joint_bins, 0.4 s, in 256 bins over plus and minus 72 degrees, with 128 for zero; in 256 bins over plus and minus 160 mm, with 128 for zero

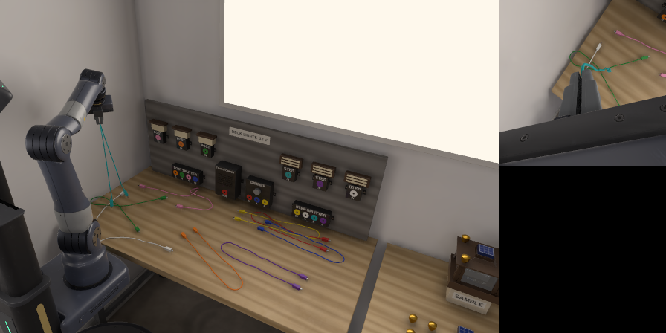R joints -25 -2 73 12 81 -24, 391 208 450, 33 38 -86, 77 -64 1, 2. Torso joints 425. Base. Camera -563 -925 1037, 78 38 -49, 46 -89 4

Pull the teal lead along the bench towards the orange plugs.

130 127 129 129 128 127 0 128 128 128 128
